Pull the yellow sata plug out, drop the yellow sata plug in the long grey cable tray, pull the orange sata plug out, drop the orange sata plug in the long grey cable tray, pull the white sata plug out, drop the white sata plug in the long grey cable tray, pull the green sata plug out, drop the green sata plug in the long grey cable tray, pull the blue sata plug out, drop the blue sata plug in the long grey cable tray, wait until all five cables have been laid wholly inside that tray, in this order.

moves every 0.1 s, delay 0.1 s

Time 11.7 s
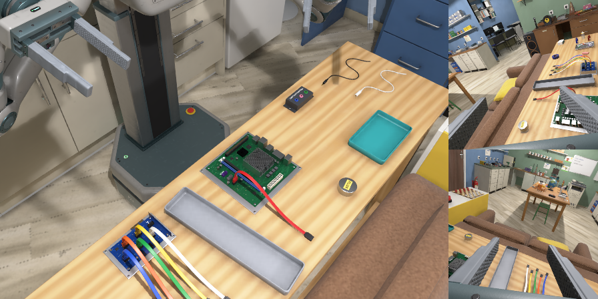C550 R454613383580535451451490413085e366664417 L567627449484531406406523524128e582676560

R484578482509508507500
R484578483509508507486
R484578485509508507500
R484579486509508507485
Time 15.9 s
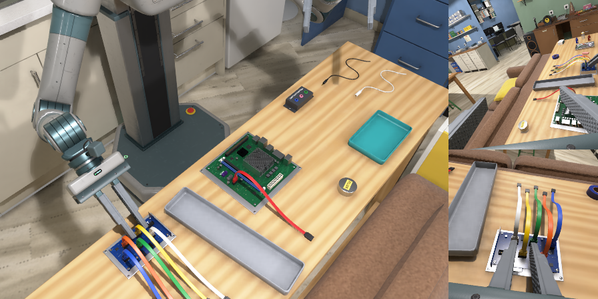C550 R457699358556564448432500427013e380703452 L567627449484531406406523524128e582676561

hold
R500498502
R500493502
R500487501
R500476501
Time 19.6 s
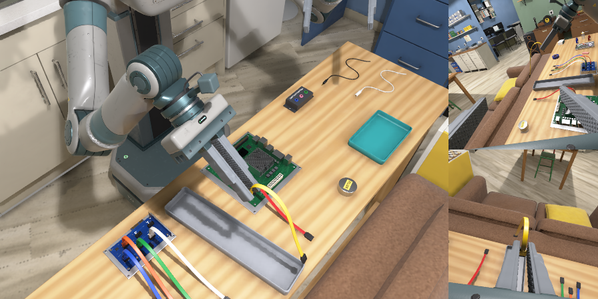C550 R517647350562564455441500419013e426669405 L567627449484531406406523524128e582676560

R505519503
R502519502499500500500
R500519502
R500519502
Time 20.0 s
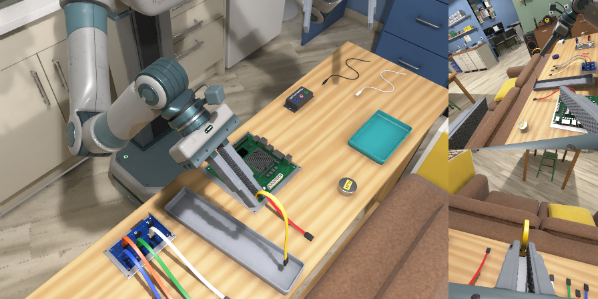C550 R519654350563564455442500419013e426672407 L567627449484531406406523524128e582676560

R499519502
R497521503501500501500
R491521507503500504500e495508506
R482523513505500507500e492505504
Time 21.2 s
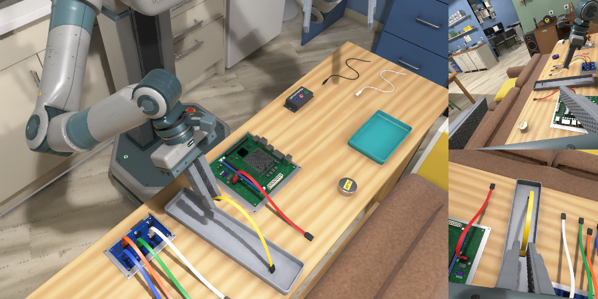C550 R497680366535590474442499419013e407667404 L567627449484531406406523524128e582676561

R471549521515500519500e486475489
R475545519513500517500e491477490
R480536515510500513500e496482492
R486525511507500509500e498488495
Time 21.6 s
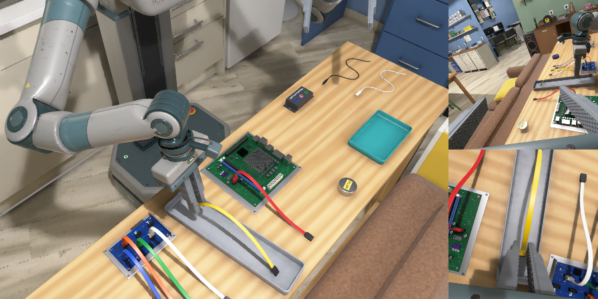C550 R488695372515598489442500419013e401658400 L567627449484531406406523524128e582676560

R492514507504500505500e501493497
R496506504
hold
hold
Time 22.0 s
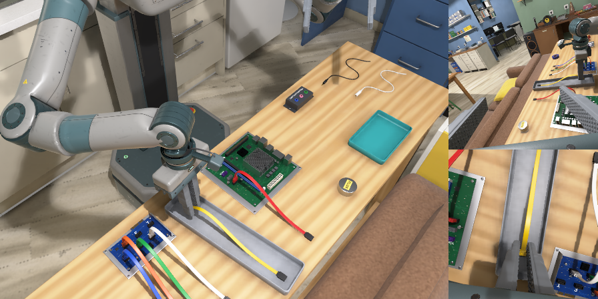C550 R486701374509599493442500419013e400655399 L567627449484531406406523524128e582676560

hold
R500499501500500500514
R500499501500500500512
hold
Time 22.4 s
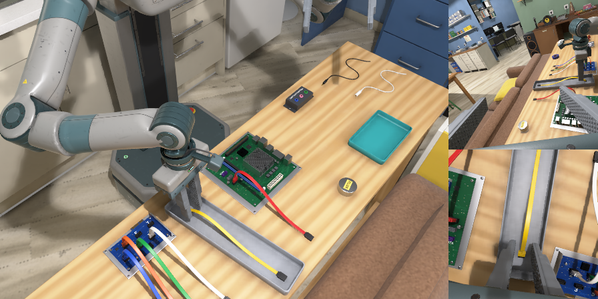C550 R486701374509599493442500419026e400655399 L567627449484531406406523524128e582676561

hold
R499498501
R498493500498500499500
R495486499496501496500
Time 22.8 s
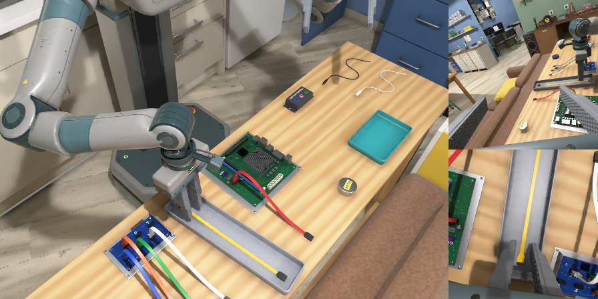C550 R486701374509599494442500419025e400655399 L567627449484531406406523524128e582676561

R489474497493502492500
R481464495490503488500
R469458491487503484500
R461459489485504482500
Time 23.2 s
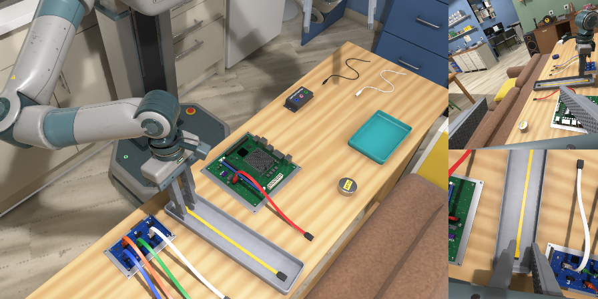C550 R482693372517597486440499420025e393652399 L567627449484531406406523524128e582676561

R457467489484503482500
R458477490485503483500
R460485490486503484500
R463490491488503486500
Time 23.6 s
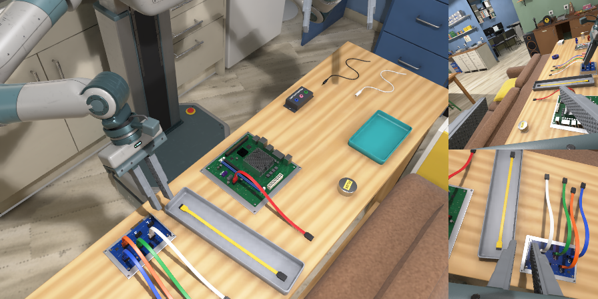C550 R469684368534589470436498423025e367640405 L566627449484531406406523524128e582676561

R466494492488502487500
R467497493489501487500e471395521
R465502493489501487500
R460506493490501487500
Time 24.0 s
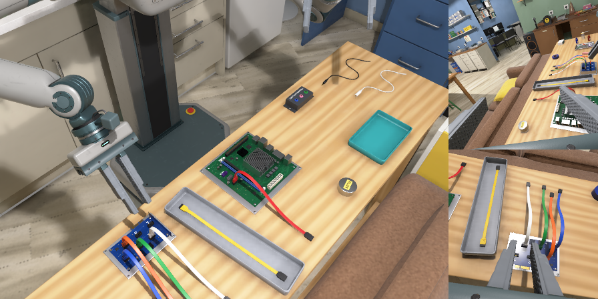C550 R459683364545578458434498425025e349611412 L567627449484531406406523524128e582676561

R461509494492501488500
R470511496494500491500
R481510497
R489509497497500497500
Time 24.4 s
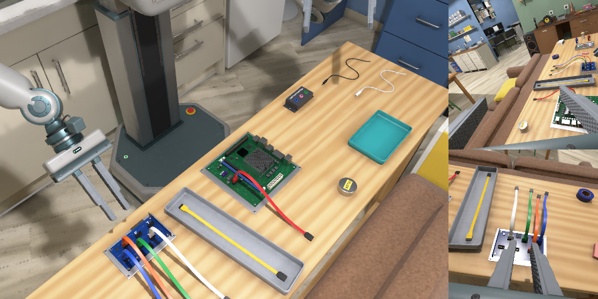C550 R448686361554568451433499426025e344594419 L567627449484531406406523524128e582676560

R493508496498501498500
R493508496498501498500
R492508496498501497500
R494509495
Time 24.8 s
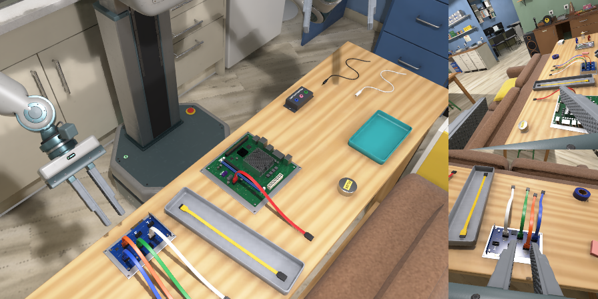C550 R445689360555566449432500426025e343596420 L567627449484531406406523524128e582676560

R502515489498501498500
R511521483498500499500e505540489
R518524481
R519522481
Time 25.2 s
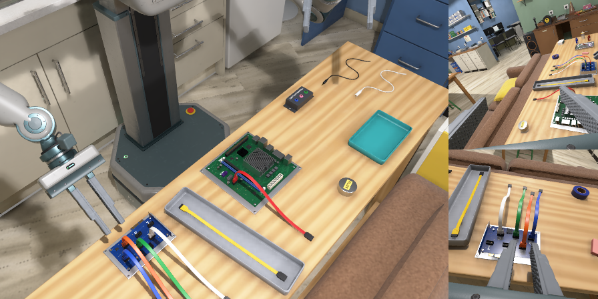C550 R446694356556564448432500427025e341603420 L567627449484531406406523524128e582676560

R515517486
R510510492
hold
R502501500
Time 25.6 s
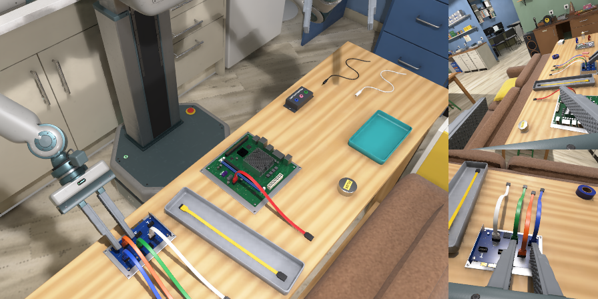C550 R450699351557564448432500426025e345611416 L567627449484531406406523524128e582676561

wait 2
R500499501
hold
R500499501500500499475
hold
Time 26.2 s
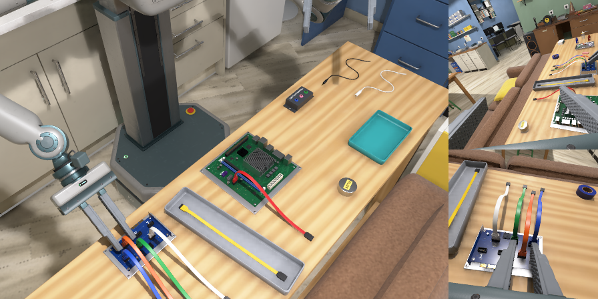C550 R451700351557564447432500427025e346612415 L567627449484531406406523524128e582676561

hold
hold
R499496501
R499490502
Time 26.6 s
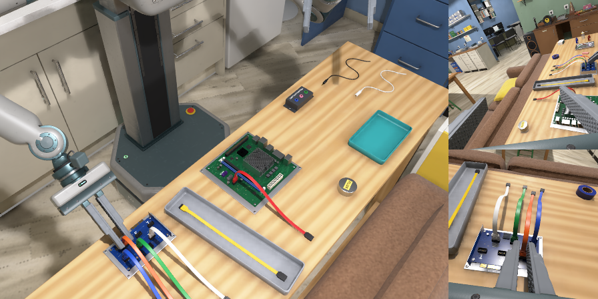C550 R451700351557563447432500427013e346612415 L567627449484531406406523524128e582676561

R499482502
R499471502
R499467502
R499477502
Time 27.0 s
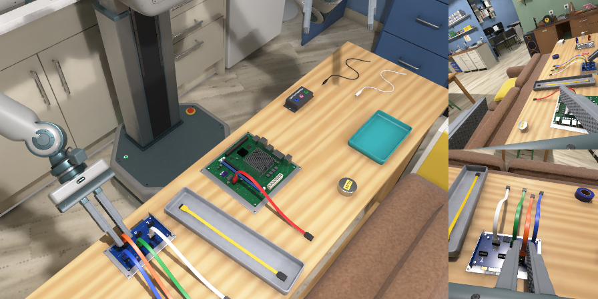C550 R451695351557563448432500427013e345610416 L567627449484531406406523524128e582676561

hold
hold
hold
R500498502
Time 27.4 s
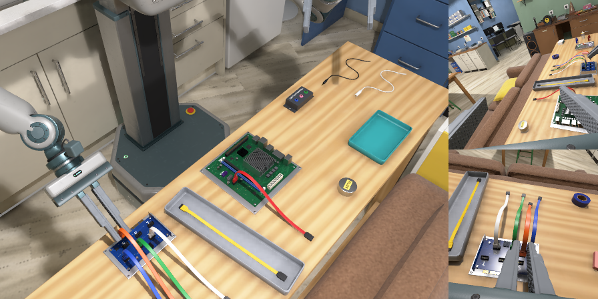C550 R451691351557563448432500427013e344608418 L567627449484531406406523524128e582676561

hold
R502495500
R504490496
R509480489
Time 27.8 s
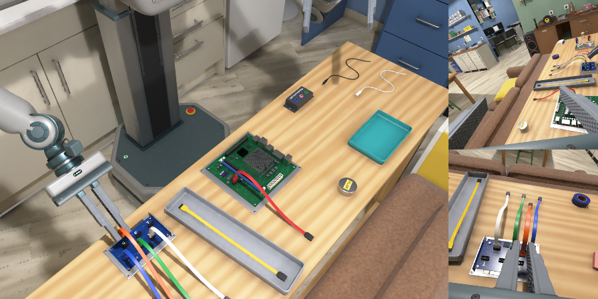C550 R451691351557563448432500427013e343608418 L567627449484531406406523524128e582676561

R515467481
R522456473
R528450466499501500500
R534449460
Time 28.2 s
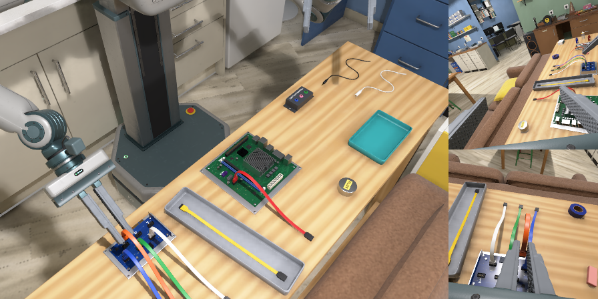C550 R456681345557563447432500427013e345609416 L567627449484531406406523524128e582676561

R538452457
R541454461500500500500
R542455470500499500500
R543456486
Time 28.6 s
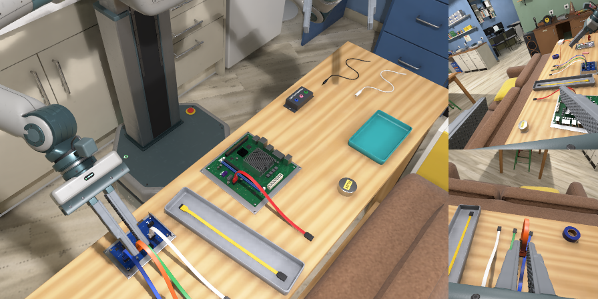C550 R467667332557563447432500427013e353616410 L567627449484531406406523524128e582676561

R544456502499498500500
R546458515499497500500
R549461522499496500500e534507481
R551467526e539507480
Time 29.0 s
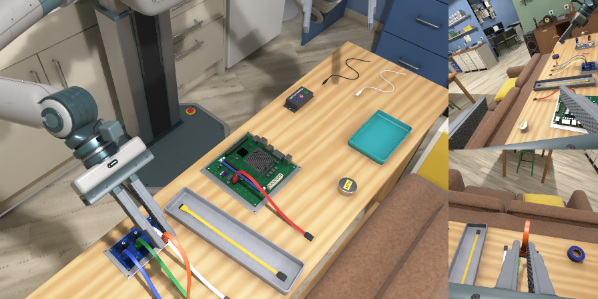C550 R481654332558563448433500425013e364622403 L567627449484531406406523524128e582676561

R553472528500496499500
R553477529500496499500
R553482529500496500500
R551487528500496500500
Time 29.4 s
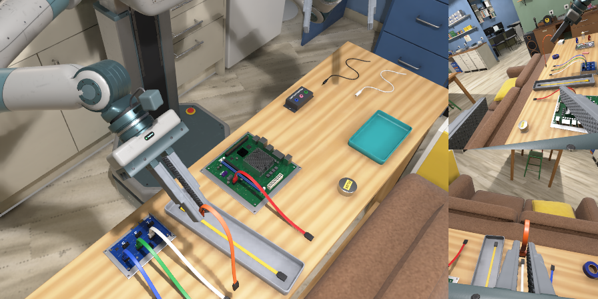C550 R497646340560563451437500423013e375624397 L567627449484531406406523524128e582676561

R548492526500496500500
R544498524
R539503522499497500500
R534508519
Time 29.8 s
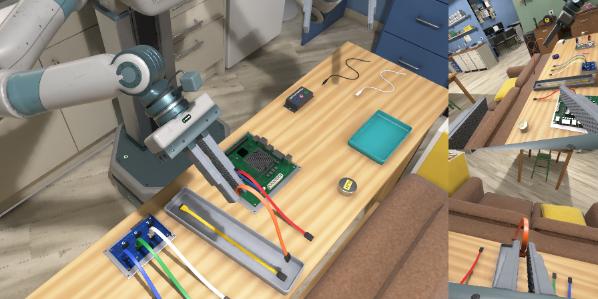C550 R511644348562563453440500420013e388627393 L567627449484531406406523524128e582676560

R527512516499498500500
R520516512500498500500
R513518508
R507519505
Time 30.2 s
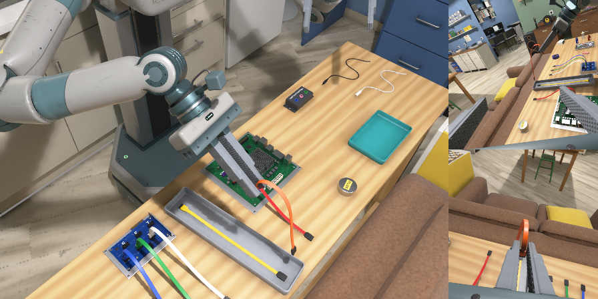C550 R520648352563563454441499419013e396630392 L567627449484531406406523524128e582676560

R503519503
R501519502
R500519502e500505501
R499520502
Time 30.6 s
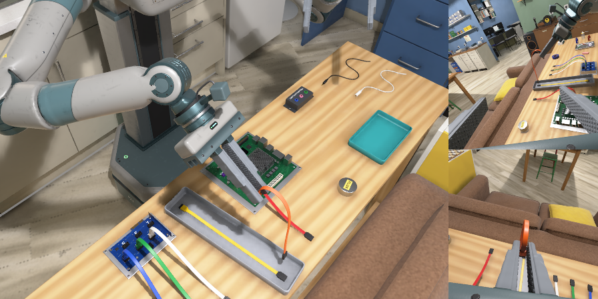C550 R521655353563563455442500419013e397633392 L567627449484531406406523524128e582676560

R499519502
R494520505502500502500
R487522510504500505500
R477523518507500509500
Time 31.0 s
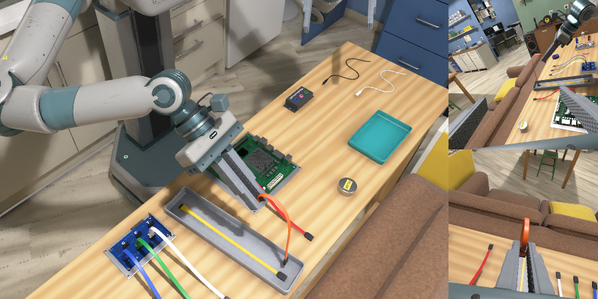C550 R520661353562564455442500419013e396634393 L567627449484531406406523524128e582676560

R467525526510500514500
R459527532513500518500
R456530535516500521500
R457535536517500522500
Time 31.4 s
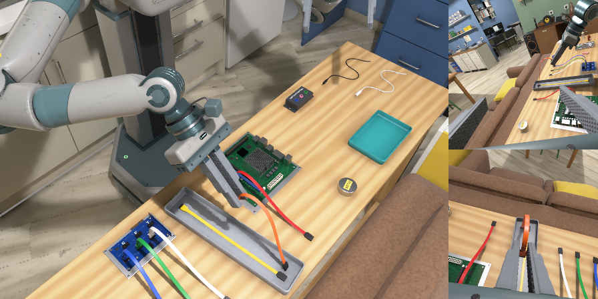C550 R510669360552576462442500419013e392634394 L567627449484531406406523524128e582676560

R459540535517500522500
R463545532516500522500
R467548529516500521500
R472549525515500520500e516508498
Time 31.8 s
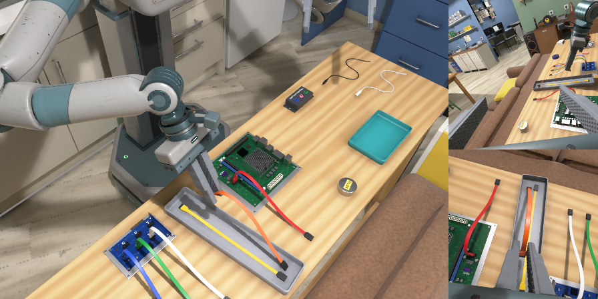C550 R498682370533591476441500419013e391633394 L567627449484531406406523524128e582676560

R475548522514500518500
R480541518511500516500
R484532514508500512500
R490520510505500508500
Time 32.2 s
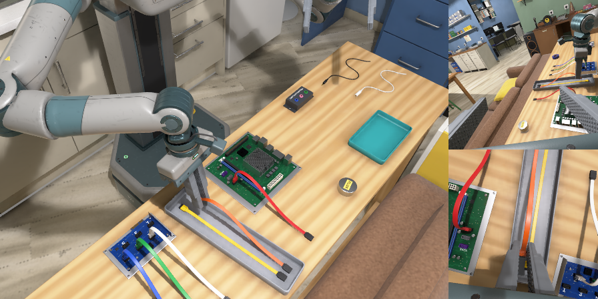C550 R490697376515598490441500419013e395635393 L567627449484531406406523524128e582675561

R494510506503500504500
hold
R499500502
hold
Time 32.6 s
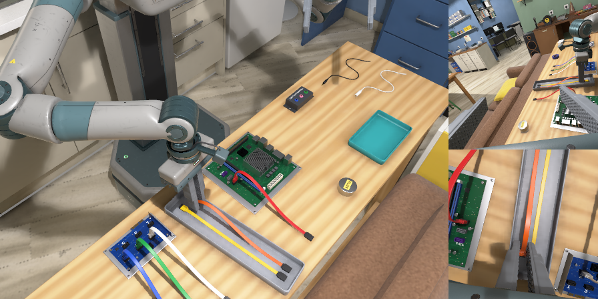C550 R488701378510599493442500419013e397637393 L567627449484531406406523524128e582676561

hold
R500498501500500500515
R500498501500500500512
hold
